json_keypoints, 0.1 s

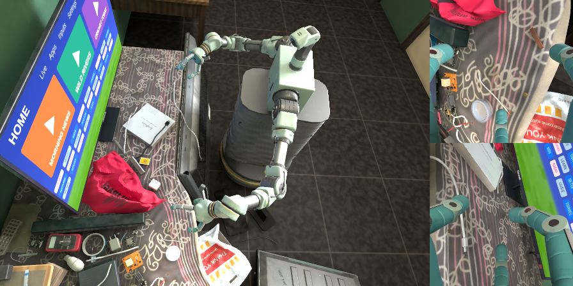R 574 -13 133, 55 80 -26, 79 -38 49, 64, tips 0 -51 147, 16 10 147, -44 25 147. L 409 727 92, 64 -1 -77, -40 -86 -32, 123, tips 0 69 147, 60 -35 147, -60 -35 147. Camera 372 998 1180, -2 -50 -87, -98 -14 11
{"right": {"points": [508.8, -108.7, 163.9, 541.2, 2.8, 112.0, 607.3, -29.0, 153.3], "thumb": [0.0, -50.8, 146.6], "index": [16.3, 9.5, 146.5], "middle": [-43.8, 25.4, 146.8]}, "left": {"points": [331.6, 728.8, 184.3, 380.4, 665.9, 69.6, 437.4, 788.6, 115.3], "thumb": [0.0, 69.3, 146.9], "index": [60.0, -34.9, 147.2], "middle": [-60.1, -34.9, 147.0]}}

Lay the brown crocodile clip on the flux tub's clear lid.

{"right": {"points": [508.8, -108.7, 163.9, 541.3, 2.8, 112.2, 607.2, -28.9, 153.3], "thumb": [0.0, -51.0, 146.6], "index": [16.2, 8.8, 146.7], "middle": [-43.7, 25.9, 146.7]}, "left": {"points": [329.9, 717.0, 175.3, 381.7, 660.4, 63.1, 432.6, 770.0, 103.9], "thumb": [0.0, 64.2, 146.9], "index": [51.0, -29.9, 147.2], "middle": [-51.1, -28.9, 147.0]}}
